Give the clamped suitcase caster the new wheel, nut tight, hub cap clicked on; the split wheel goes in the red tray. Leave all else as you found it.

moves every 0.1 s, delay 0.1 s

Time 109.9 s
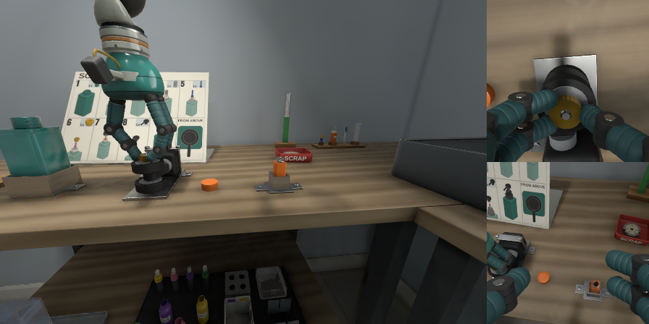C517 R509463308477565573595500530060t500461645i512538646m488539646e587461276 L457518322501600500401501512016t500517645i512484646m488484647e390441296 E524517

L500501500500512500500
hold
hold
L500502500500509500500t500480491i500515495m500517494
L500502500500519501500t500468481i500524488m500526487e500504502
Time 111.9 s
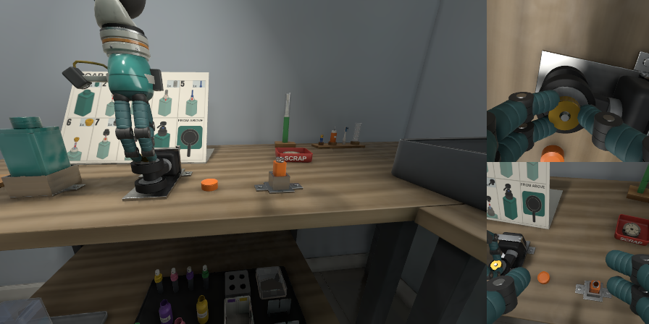C517 R509463308477565573595500530060t500461645i512538646m488539646e587461275 L457518323501600500472500596014t500516644i512486645m488485646e390442296 E524517

hold
Lt500472485i500521490m500524489
Lt500491497i500507498m500507498
Lt500501500i500499500m500499500
Lt500502500i500498500m500498500
Lt500503500i500497500m500497500
Lt500504500i500496500m500496500
Lt500506500i500494500m500493500
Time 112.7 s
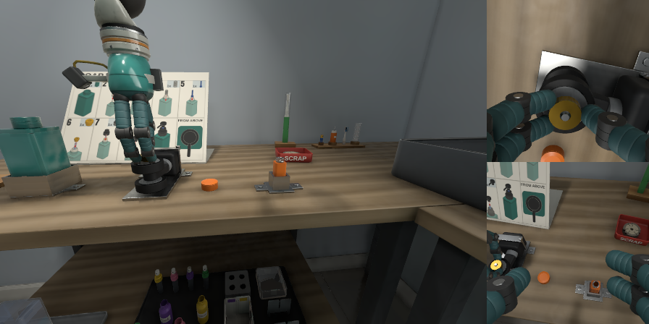C517 R509463308477565573595500530060t500461645i512538646m488539646e587461276 L457518323501600500473500596019t500519645i512483646m488482647e390442296 E524517

Li500494501m500493500
Li500496501m500493500
hold
L500497500t500505501i500494500m500494500
L500486500500500501500i500493500m500497500
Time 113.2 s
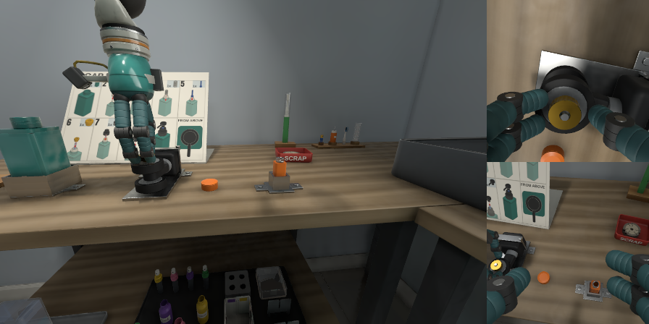C517 R509463308477565573595500530060t500461645i512538646m488539646e587461276 L457518323501600500473500596033t500525645i512477646m488474646e390442296 E524517

L505477501i500495500
L522478503i500499500
L539484505
L549493507
L550502507e549489523
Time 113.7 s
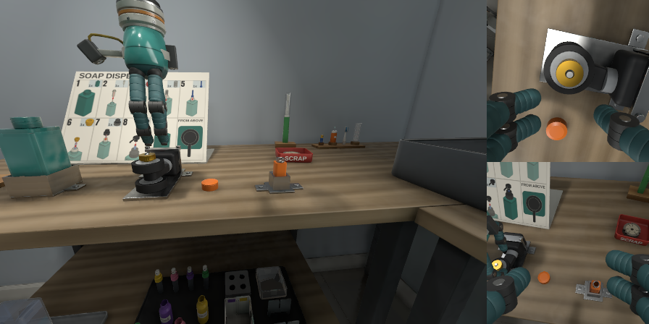C517 R509463308477565573595500530060t500461645i512538646m488539646e587461276 L466509324500600500473500596041t500529646i512471647m488471647e397437300 E524517

L538519505
L522531503
L509531502
L502524500
L500512500
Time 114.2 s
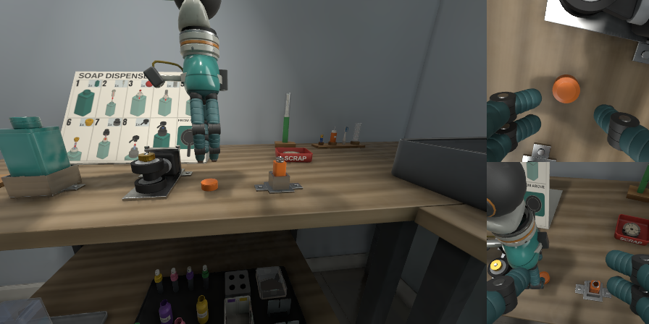C517 R509463308477565573595500530060t500461645i512538646m488539646e587461276 L483519327499600500473500596041t500529646i512471647m488471647e416436309 E524517

hold
L500500500
hold
L500502500
L501510500
L502518499
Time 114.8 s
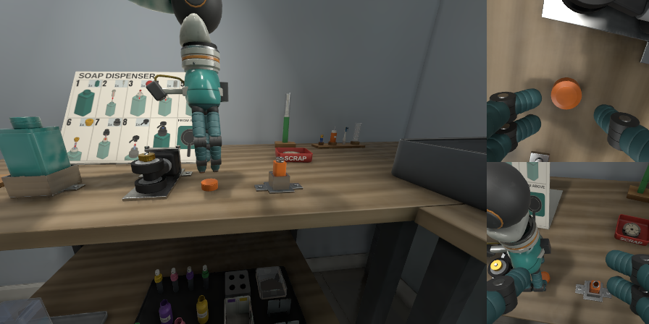C517 R509463308477565573595500530060t500461645i512538646m488539646e587461276 L483522327500600500473500596041t500529646i512471647m488471647e416437309 E524517

L501518499
L500516500
L500514500
L500512500
L500507500
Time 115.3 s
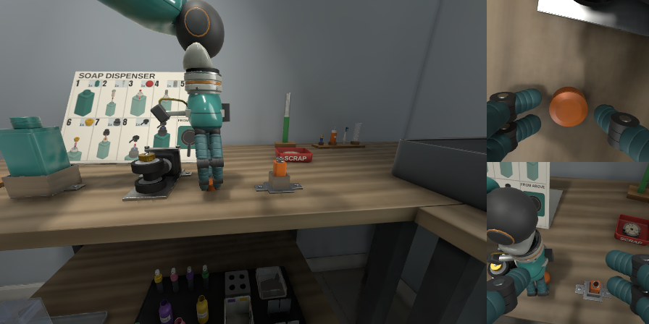C517 R509463308477565573595500530060t500461645i512538646m488539646e587461276 L483530326500600500473500596041t500529646i512471647m488471647e419439311 E524517

hold
hold
L500501500t500494500i500505500m500505500
Lt500487500i500512500m500512500
Lt500487500
Lt500489499i500512500m500512500
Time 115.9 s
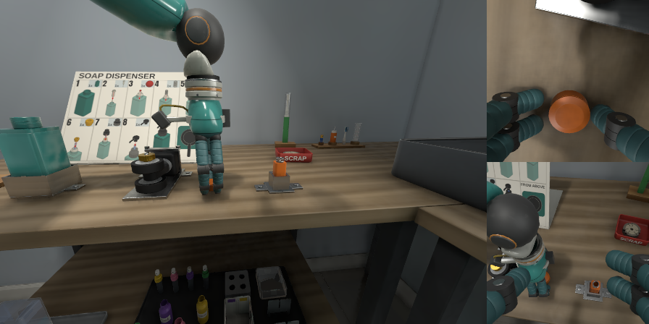C517 R509463308477565573595500530060t500461645i512538646m488539646e587461276 L484533326500600500473500596032t500524646i512475646m488475646e420440312 E524517

Lt500494498i500504499m500503499
Lt500485493i500511496m500510496
Lt500476487i500518492m500517492
Lt500475487i500520492m500519492
Lt500475488i500521492m500521492
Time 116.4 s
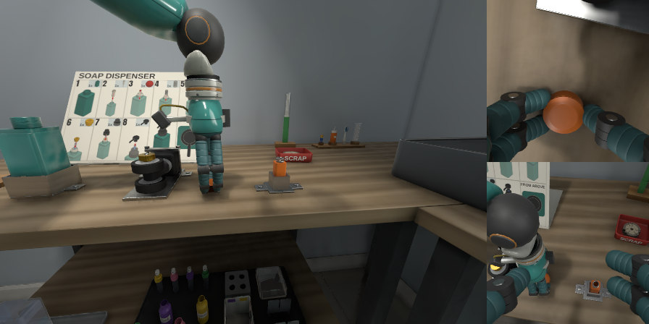C517 R509463308477565573595500530060t500461645i512538646m488539646e587461276 L484533326500600500473500596023t500518645i512479647m488479647e420440312 E524517

Lt500476489
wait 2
L500490500
L500478500500499500500
L500466500e490491493
L499458500e488491492
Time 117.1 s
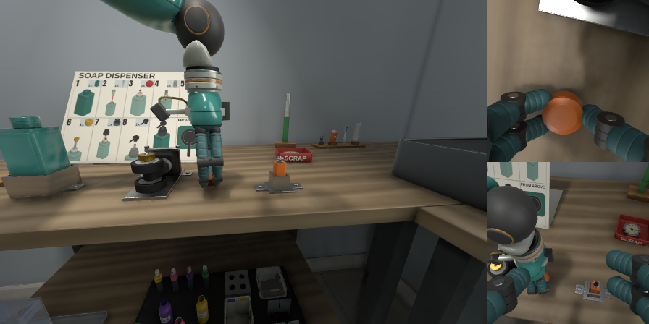C517 R509463308477565573595500530060t500461645i512538646m488539646e587461275 L483528326500600500472500596022t500518645i512479646m488479646e418438311 E524517

L494455500e484491490
L486457498
L471470496
L460484495
L456495494
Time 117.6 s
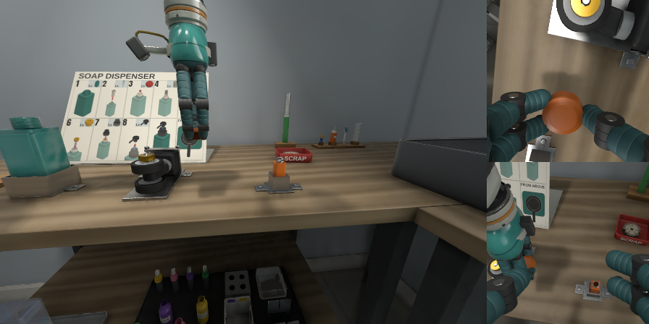C517 R509463308477565573595500530060t500461645i512538646m488539646e587461275 L477507325500600501472500596022t500518645i512479646m488479646e407434304 E524517

L460499494
L469501496
L479501497499499501500
L490501498
hold
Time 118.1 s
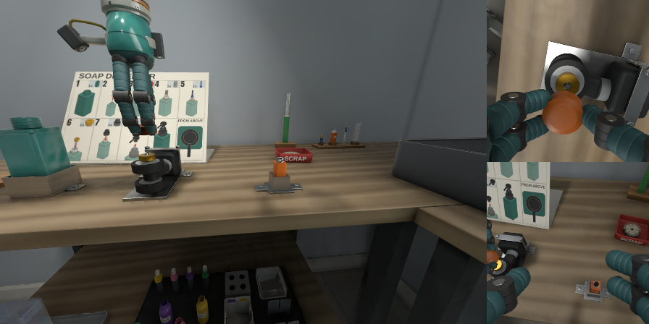C517 R509463308477565573595500530060t500461645i512538646m488539646e587461275 L459506323501600500472500596022t500518645i512479646m488479646e390440295 E524517

L500500500
hold
L500501501
L500509501
L500517501
L499519501
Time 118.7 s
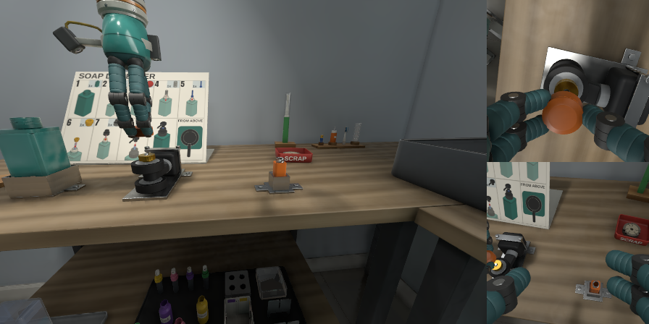C517 R509463308477565573595500530060t500461645i512538646m488539646e587461275 L457507322500600500472500596022t500518645i512479646m488479646e390441295 E524517

L500516501t500477490i500522492
L500513500
L500510500
L500505500
hold
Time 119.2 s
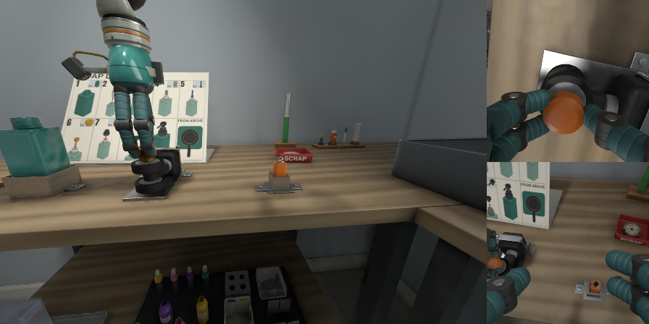C517 R509463308477565573595500530060t500461645i512538646m488539646e587461275 L457516323500600500472500596022t500518645i512480646m488479646e390441296 E524517

hold
L500500500t500472486i500524490m500524490
L500503500t500463477i500532484m500532484
L500505500t500461475i500533483m500533483
L500506500
L500506500
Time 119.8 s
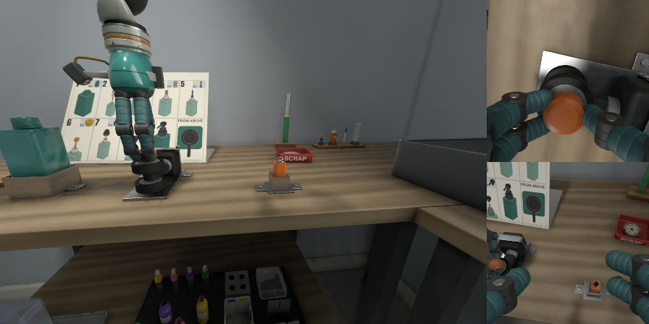C517 R509463308477565573595500530060t500461645i512538646m488539646e587461275 L457517323500600500472500596021t500518645i512480646m488480646e391441296 E524517

L500507500500501500500
L500509500
L500510500
L500511500t500461474i500531485m500532485
L500513500
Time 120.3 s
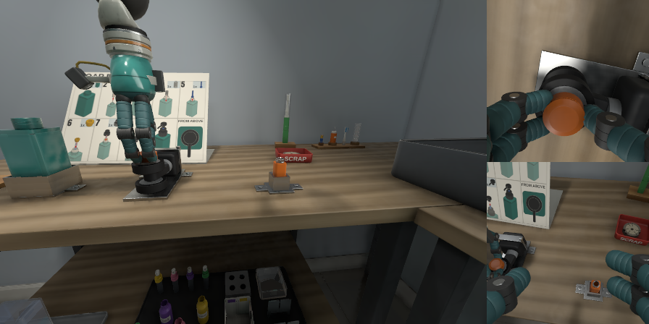C517 R509463308477565573595500530060t500461645i512538646m488539646e587461276 L457518323500600500472500596021t500518645i512481645m488480645e391442297 E524517

L500514500
L500514500
hold
L500501501
hold
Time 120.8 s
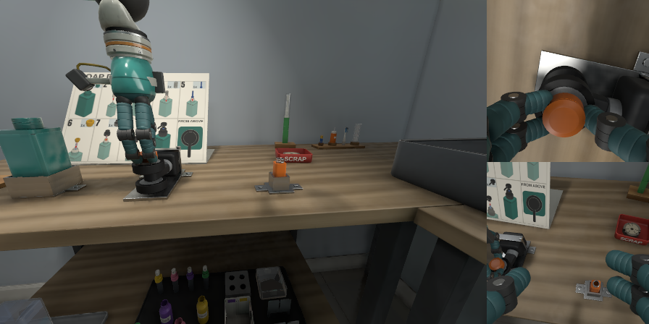C517 R508463306478565573596500529060t500461645i512538646m488539646e586461273 L457518322500600500473500596021t500518644i512481645m488480645e390441296 E524517

R500500501
hold
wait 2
L500502500t500478490i500517494m500517494
L500501500t500501500i500501500m500501500
Lt500501500i500499500m500499500
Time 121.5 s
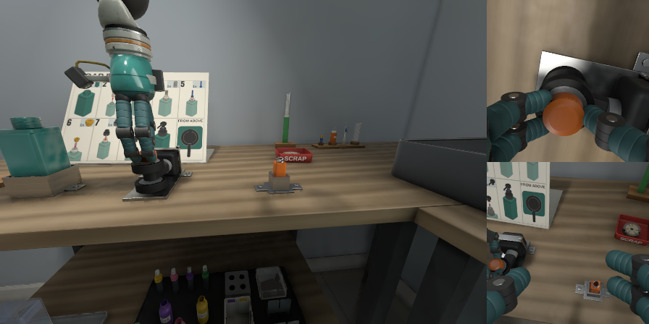C517 R509463308477565573595500530060t500461645i512538646m488539646e587461276 L457518323500600499472501596022t500518644i512480646m488479646e391441296 E524517

Lt500502500i500498500m500498500
L500501500t500502500i500497500m500497500
L500499500t500506500i500495500m500495500
L500491500t500508501i500494501m500494501
L500482500i500496501m500496501
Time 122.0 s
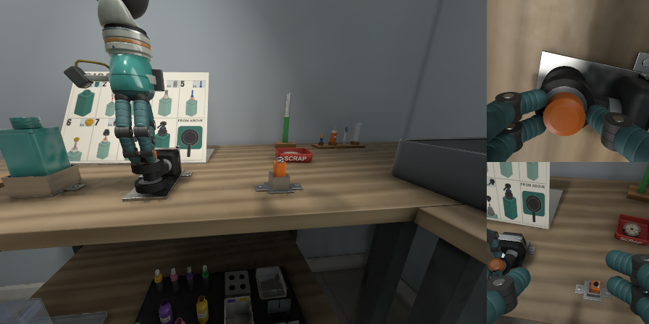C517 R509463308477565573595500530060t500461645i512538646m488539646e587461275 L457518323500600500472500596030t500523644i512476646m488476646e391441296 E524517

L501478500501499500500t500503501
L500478501502499499500
L499480503506500497500
L498482506510500494500
L496482508512500493500
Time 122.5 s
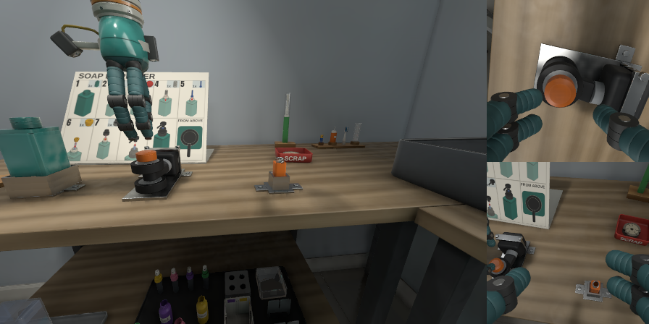C517 R509463308477565573595500530060t500461645i512538646m488539646e587461275 L457506324503600506472495596040t500529646i512472647m488472647e388441293 E524517

L496480510514500492500
L496481511515500491500
L496482512516500491500
L495483512516501491500
L495484513515501491500
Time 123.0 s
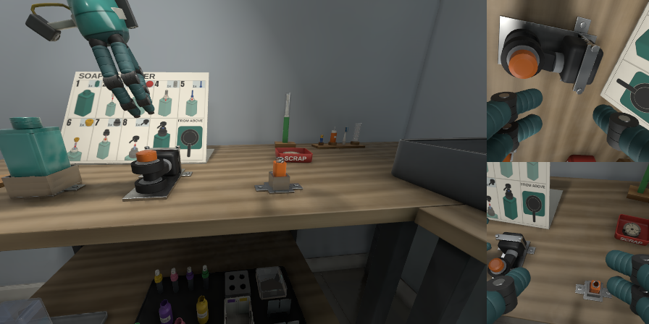C517 R509463308477565573595500530060t500461645i512538646m488539646e587461275 L455496330519592534469473591040t500529646i512472647m488472647e377449284 E524517

L496485513515500491500e486515482
L496486512515500491500e486516481
L496488510514500492500
L497490508513500492500
L498493506511500494500
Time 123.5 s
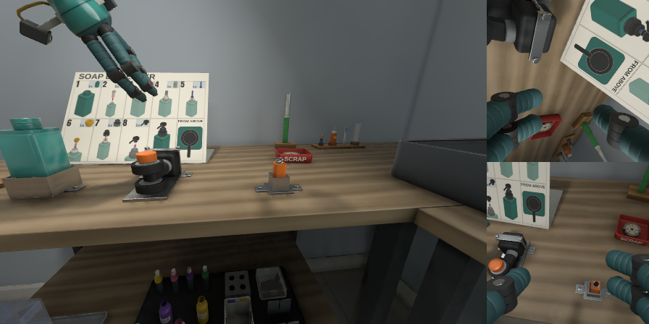C517 R509463308477565573595500530060t500461645i512538646m488539646e587462275 L453488337532576557464454581040t500529646i512472647m488472647e369459275 E524517

L498495504507500496500
L499498502503500498500
hold
hold
hold
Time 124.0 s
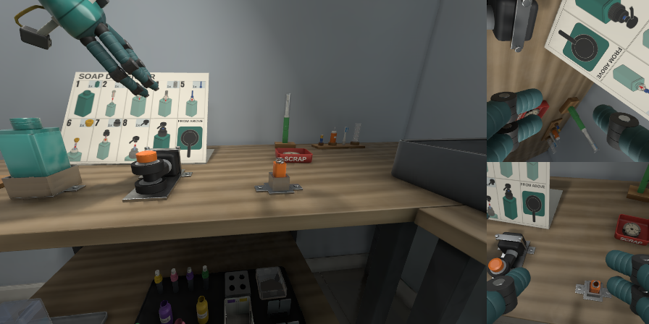C517 R509463308477565573595500530060t500461645i512538646m488539646e587462275 L453486339536568564461449577040t500529646i512472647m488472647e367464271 E524517

hold
hold
hold
hold
hold
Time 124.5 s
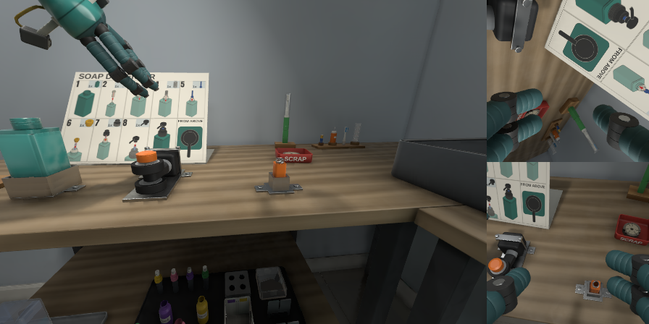C517 R509463308477565573595500530060t500461645i512538646m488539646e587462275 L453486339536568563461449577040t500529646i512472647m488472647e367464271 E524517

hold
hold
hold
hold
hold
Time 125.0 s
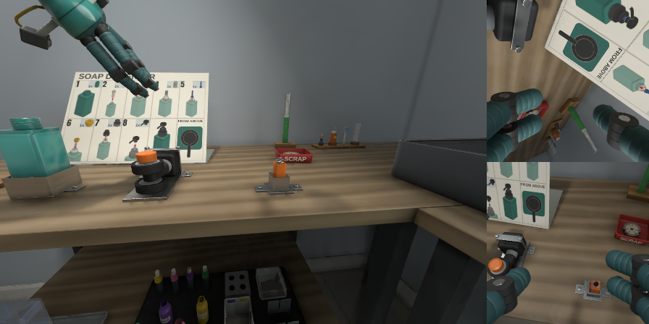C517 R509463308477565573595500530060t500461645i512538646m488539646e587462275 L453486339536568563461449577040t500529646i512472647m488472647e367464271 E524517

done
